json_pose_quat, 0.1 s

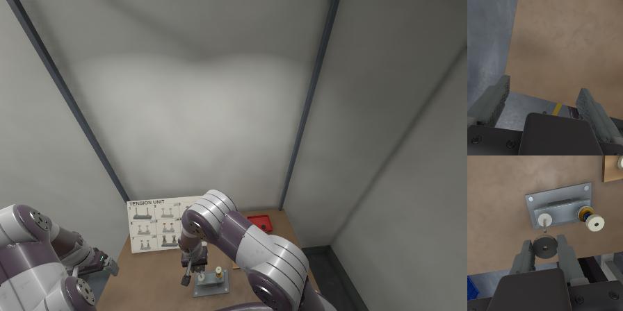R 339 65 191, 0 0 -100, -13 -99 0, 33. L 380 429 237, 0 0 -100, 0 -100 0, 94. Base. Camera 29 -17 959, 81 -19 -56, -23 -97 0
{"right": {"position": [0.339, 0.065, 0.191], "rotation": [0.002, 0.998, -0.063, -0.001], "gripper": 0.033}, "left": {"position": [0.380, 0.429, 0.237], "rotation": [0.001, 1.000, 0.000, -0.001], "gripper": 0.094}, "base": [0.000, 0.000, 0.000]}

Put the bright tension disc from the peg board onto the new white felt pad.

{"right": {"rotation": [0.002, 0.998, -0.063, -0.002], "gripper": 0.027}}
